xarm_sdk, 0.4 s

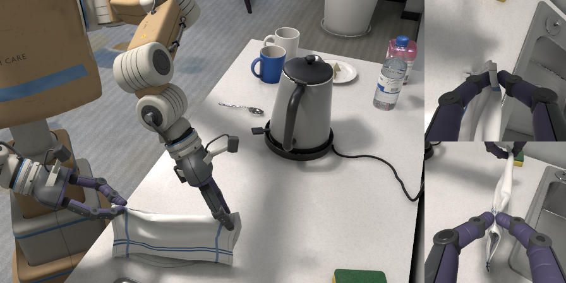R 519 162 1070, 32 82 -47, 94 -33 7, 0, tips 0 -9 147, 0 7 148. L 615 341 1057, 49 30 -82, 86 -30 41, 0, tips 0 9 147, 0 -7 148. Camera 1088 138 1690, -71 26 -65, 36 93 -2
right.set_servo_cartesian([518.5, 162.3, 1070.0, 171.6, -61.8, 78.3])
right.set_gripper_position(0)
right.move_thumb(0.0, -8.9, 147.4)
right.move_index(0.0, 7.3, 148.0)
left.set_servo_cartesian([614.8, 340.8, 1057.4, 153.7, -23.9, 82.2])
left.set_gripper_position(0)
left.move_thumb(0.0, 9.1, 147.1)
left.move_index(0.0, -6.9, 147.6)

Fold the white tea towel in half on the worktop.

right.set_servo_cartesian([514.9, 164.2, 1058.2, 171.6, -61.8, 78.2])
right.move_thumb(0.0, 6.3, 140.3)
right.move_index(0.0, -13.0, 137.8)
left.set_servo_cartesian([616.2, 340.5, 1049.6, 153.6, -23.9, 82.2])
left.move_thumb(0.0, -5.8, 140.1)
left.move_index(0.0, 13.4, 137.5)
